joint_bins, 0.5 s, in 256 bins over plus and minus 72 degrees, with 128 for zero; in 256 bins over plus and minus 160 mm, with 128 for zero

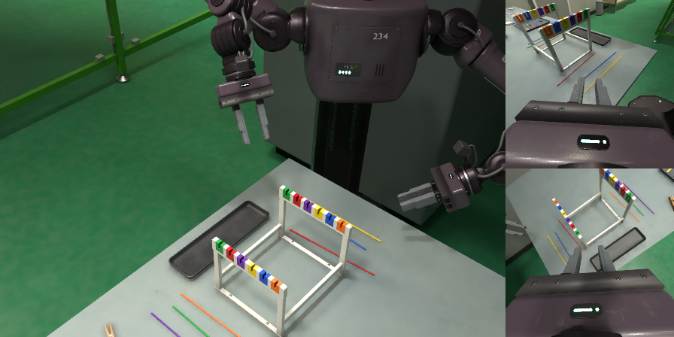R joints 18 126 5 132 -41 23 -44, 461 -256 241, 57 27 -78, 33 -94 -8, 32. L joints 44 51 -37 103 -63 24 -143, 499 70 103, 8 -90 -42, -99 -1 -17, 20. Torso joints 587. Camera 1443 -227 991, -76 -3 -65, -4 100 0

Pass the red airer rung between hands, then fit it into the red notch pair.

128 128 129 128 128 129 128 74 192 92 67 60 101 154 91 47 126
